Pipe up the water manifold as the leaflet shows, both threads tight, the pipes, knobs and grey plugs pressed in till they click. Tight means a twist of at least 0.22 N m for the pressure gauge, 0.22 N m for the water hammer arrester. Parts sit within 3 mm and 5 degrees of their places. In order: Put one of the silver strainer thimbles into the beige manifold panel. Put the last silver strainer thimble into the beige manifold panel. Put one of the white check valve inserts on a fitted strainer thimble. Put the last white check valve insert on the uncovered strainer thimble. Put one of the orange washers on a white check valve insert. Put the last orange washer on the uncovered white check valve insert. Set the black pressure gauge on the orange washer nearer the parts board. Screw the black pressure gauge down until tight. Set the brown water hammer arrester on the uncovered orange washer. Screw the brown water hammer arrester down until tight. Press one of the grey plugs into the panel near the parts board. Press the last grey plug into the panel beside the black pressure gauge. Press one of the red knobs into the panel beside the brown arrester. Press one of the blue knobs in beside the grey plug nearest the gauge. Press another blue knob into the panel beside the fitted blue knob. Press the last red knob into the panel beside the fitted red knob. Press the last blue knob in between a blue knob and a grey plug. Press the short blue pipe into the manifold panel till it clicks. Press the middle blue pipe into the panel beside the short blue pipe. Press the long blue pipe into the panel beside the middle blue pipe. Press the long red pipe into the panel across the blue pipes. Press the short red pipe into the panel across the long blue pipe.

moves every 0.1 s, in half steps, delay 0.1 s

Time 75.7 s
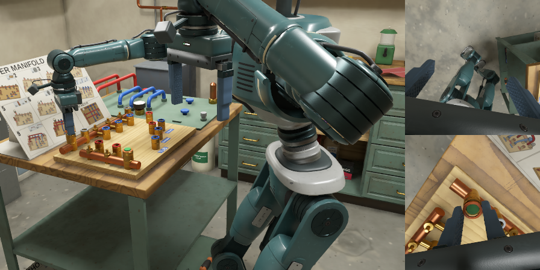C523 R399617531497600504451495587029e464558568 L502559411499600499432500573110e547539362

R500510500
hold
hold
R500500500500500500510
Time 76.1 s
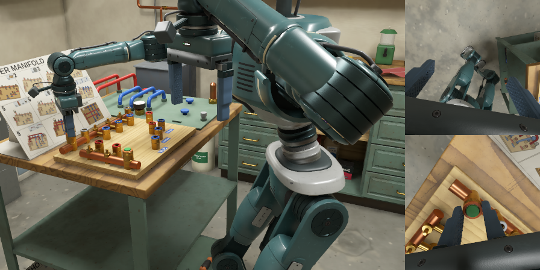C523 R399618531497600504451495587029e464559568 L502559411499600499432500573110e547539362

hold
hold
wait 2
R500490500
R501478501
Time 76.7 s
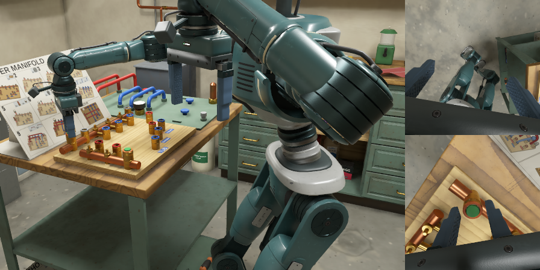C523 R399618531497600504451495587039e464559568 L502559411499600499432500573110e547539362

R511468524500494500500
R524468557500488500500
R534476582500480500500e530482589
R538488592499470499527
